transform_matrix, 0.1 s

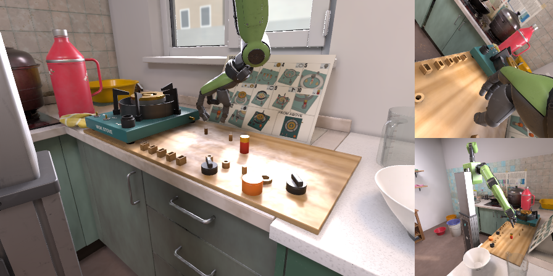R 84 -546 906, 17 -15 -97, 87 49 7, 37, tips 15 21 125, 24 73 125, 6 73 126, -10 41 66. Base. Camera -459 -130 1097, 76 -55 -35, -59 -81 -2
matrix: -0.468 0.868 0.168 0.084 0.858 0.492 -0.148 -0.546 -0.211 0.074 -0.975 0.906; gripper: 0.037; thumb: 0.015 0.021 0.125; index: 0.024 0.073 0.125; middle: 0.006 0.073 0.126; ring: -0.010 0.041 0.066
base: 0.000 0.000 0.000

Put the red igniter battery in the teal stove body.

matrix: -0.353 0.930 0.100 0.039 0.919 0.365 -0.149 -0.568 -0.175 0.039 -0.984 0.899; thumb: 0.015 0.021 0.124
